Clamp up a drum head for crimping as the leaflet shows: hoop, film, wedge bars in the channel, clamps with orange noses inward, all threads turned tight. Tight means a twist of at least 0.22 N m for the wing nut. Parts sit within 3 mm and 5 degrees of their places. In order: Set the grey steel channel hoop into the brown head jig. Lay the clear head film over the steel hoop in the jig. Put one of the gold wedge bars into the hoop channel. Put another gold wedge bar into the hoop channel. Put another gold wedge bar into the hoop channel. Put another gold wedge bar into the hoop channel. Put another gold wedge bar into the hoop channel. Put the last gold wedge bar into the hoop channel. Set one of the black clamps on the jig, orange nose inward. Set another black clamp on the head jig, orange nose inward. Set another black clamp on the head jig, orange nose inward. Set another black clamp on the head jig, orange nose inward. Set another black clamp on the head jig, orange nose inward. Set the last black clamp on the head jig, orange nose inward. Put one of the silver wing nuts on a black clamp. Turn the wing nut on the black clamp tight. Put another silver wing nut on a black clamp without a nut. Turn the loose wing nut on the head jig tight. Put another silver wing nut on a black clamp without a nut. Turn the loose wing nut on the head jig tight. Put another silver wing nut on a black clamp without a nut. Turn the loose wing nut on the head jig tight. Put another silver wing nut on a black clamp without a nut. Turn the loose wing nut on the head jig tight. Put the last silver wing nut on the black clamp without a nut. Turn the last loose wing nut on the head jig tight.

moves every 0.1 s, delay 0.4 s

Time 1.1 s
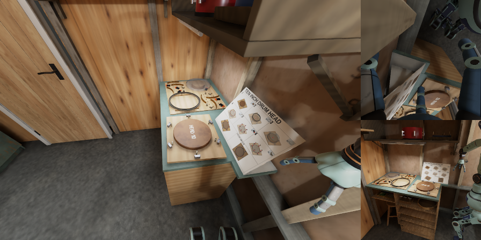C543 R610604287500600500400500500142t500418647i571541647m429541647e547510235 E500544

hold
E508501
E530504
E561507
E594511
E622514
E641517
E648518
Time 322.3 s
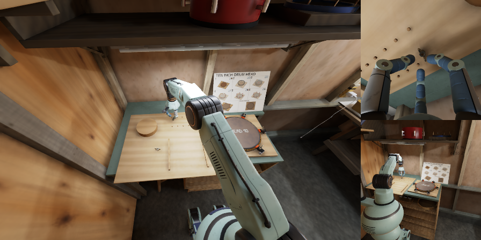C550 R490661398501600500452500588027t500478647i519511647m481510646e524574321 E495550

R500512500500502500500
R500523499500503500500
R500524499500503500500
R501519500
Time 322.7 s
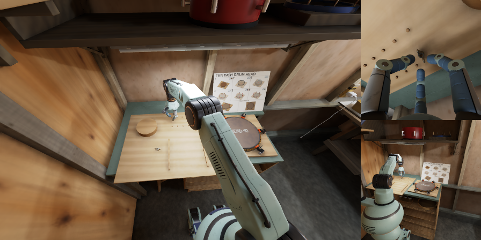C550 R490661398500600500451500587027t500478647i519511647m481510646e523575321 E495550

R501510500
hold
Rt500505500i494497500m509495500
Ri491495500
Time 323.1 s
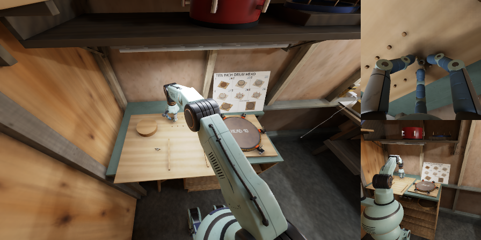C550 R490670397500600500455500589027t500478647i519511647m481510646e523579322 E495550

Rt500506500i495497500m504498500
Rt500506500i495497500m504498500
Rt500502499i498499499m502500499
Rt500503498i494496497m506497497
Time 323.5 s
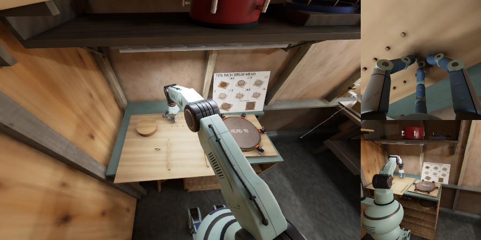C550 R490671398500600500455500589022t500481647i517510647m484509647e523579322 E495550

R500503500t500504497i492495496m508496496
hold
hold
hold
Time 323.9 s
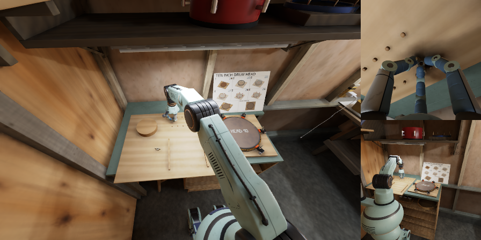C550 R490671398499600500455499589013t500485646i514508647m488506647e523579322 E495550

R502490498500499499500
R506476496500496499500
R518464488500486500500
R533460478499476500500
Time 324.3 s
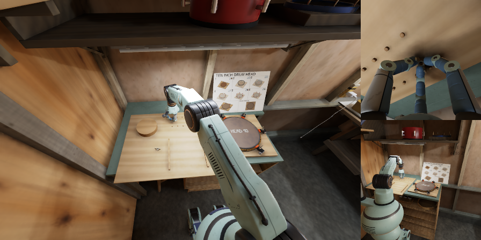C550 R490671398499600500455499589012t500485646i513507646m489505646e523580322 E495550

R543463471499469500500
R547470467499465500500
R551481464499463500500
R553490463499462500500
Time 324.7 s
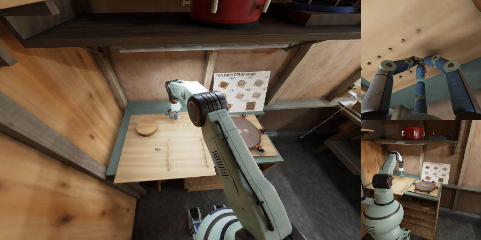C550 R495660394500600501442500581012t500485646i513507647m489505646e526569320 E495550

R554496463499462500500
R554499463499463500500
R554499463500464500500
R554500463500465500500
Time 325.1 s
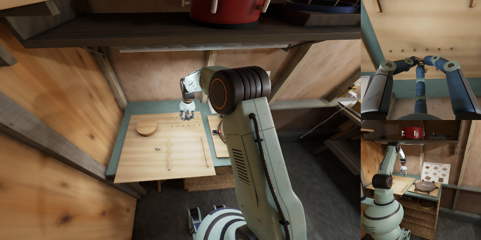C550 R517649379500600500409499541012t500485646i513507647m489505646e537544309 E495550

R554500463499466499500
R553502464499468499500
R553505464499469499500
R552509464499470500500
